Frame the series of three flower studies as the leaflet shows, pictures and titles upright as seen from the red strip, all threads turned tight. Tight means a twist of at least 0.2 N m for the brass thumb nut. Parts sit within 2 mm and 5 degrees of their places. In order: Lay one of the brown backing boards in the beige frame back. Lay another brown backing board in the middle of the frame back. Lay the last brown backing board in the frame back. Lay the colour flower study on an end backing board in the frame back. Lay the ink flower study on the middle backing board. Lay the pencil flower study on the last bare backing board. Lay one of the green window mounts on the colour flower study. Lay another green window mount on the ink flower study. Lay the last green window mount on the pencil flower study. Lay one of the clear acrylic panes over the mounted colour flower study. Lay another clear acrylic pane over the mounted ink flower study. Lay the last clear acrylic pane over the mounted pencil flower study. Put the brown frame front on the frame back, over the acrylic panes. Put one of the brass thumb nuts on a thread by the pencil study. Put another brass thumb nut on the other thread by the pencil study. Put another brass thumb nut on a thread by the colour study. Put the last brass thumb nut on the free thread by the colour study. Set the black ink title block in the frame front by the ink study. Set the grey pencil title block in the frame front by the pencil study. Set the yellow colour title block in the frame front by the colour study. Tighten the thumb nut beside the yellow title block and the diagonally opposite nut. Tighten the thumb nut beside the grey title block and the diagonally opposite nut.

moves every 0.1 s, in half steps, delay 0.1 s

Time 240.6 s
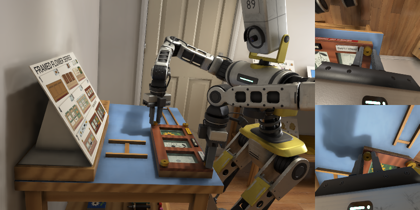C516 R505590485500600500589500545023e517510552 L547590409500600500486500401023e603519366

R499500498500526500500 L500500500502526499500
hold
hold
R500500500500500500510 L500500500500498500510
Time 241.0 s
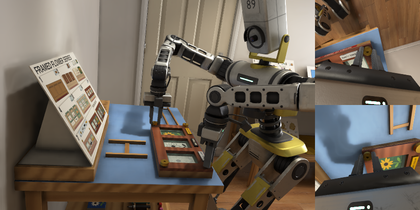C516 R505590485500600500599500515023e517509551 L547590409500600500456500410023e603519366

R500500500500500500509 L500500500500498500509
L500500500500500500500
R500500500
R500500500500492500500 L500500500500492500500
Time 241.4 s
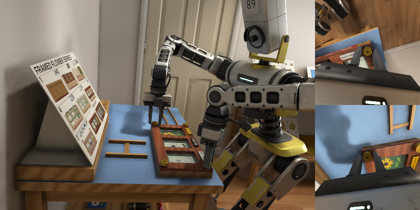C516 R505590485500600500599500515032e517509551 L547590409500600500457500410032e603519366

R500500500500452500500 L500500500500454500500
R500500500500410500500 L500500500500412500500e502494499
R500500500500390500500 L500500500500390500500
R500500500500386500500e497510505 L500500500500386500500
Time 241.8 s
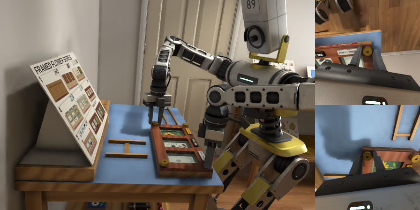C516 R505590485500600500583500556032e517511552 L547590409500600500498500400032e603519366

R500500500500386500500 L500500500500386500500
R500500500500386500500 L500500500500384500500e499492503
R500500500500386500500 L500500500500384500500
R500500500500386500500 L500500500500386500500
